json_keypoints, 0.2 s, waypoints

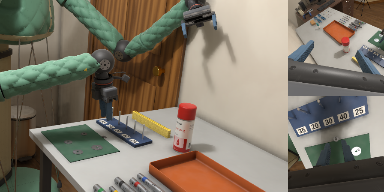R 617 -369 92, 12 12 -99, 74 -67 1, 29. L 899 -123 419, 23 -83 -51, -92 -1 -39, 110. Camera 964 -1548 570, -17 94 -30, 97 21 11
{"right": {"points": [603.0, -383.0, 210.4, 599.0, -352.4, 91.9, 635.5, -385.4, 92.4]}, "left": {"points": [872.4, -23.8, 480.2, 839.6, -124.2, 393.9, 959.4, -122.6, 444.3]}}

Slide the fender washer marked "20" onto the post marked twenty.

{"right": {"points": [610.7, -372.5, 183.7, 601.3, -346.0, 64.5, 638.1, -378.7, 64.5]}, "left": {"points": [872.1, -23.8, 480.3, 839.3, -124.3, 394.0, 959.1, -122.6, 444.5]}}
